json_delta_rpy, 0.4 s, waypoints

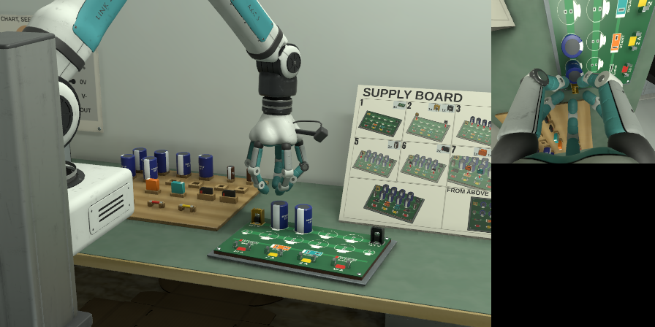R 553 -210 98, -7 1 -100, -44 90 5, 33, tips 0 -24 144, 23 -7 145, 15 20 145, -15 20 145, -23 -7 145. Base. Camera -863 -684 607, 89 34 -30, 35 -94 -1

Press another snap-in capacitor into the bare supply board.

{"arm": {"position": {"x": 43.8, "y": 103.3, "z": 4.1}, "rotation": {"roll": -2.9, "pitch": -1.2, "yaw": -27.2}, "grip": 0.25, "thumb": {"thumb_x": 0.0, "thumb_y": -3.6, "thumb_z": 2.5}, "index": {"index_x": 4.3, "index_y": -1.1, "index_z": 1.1}, "middle": {"middle_x": 1.0, "middle_y": 2.6, "middle_z": 1.0}, "ring": {"ring_x": -1.4, "ring_y": 3.1, "ring_z": 1.4}, "little": {"little_x": -3.6, "little_y": -1.0, "little_z": 1.0}}}
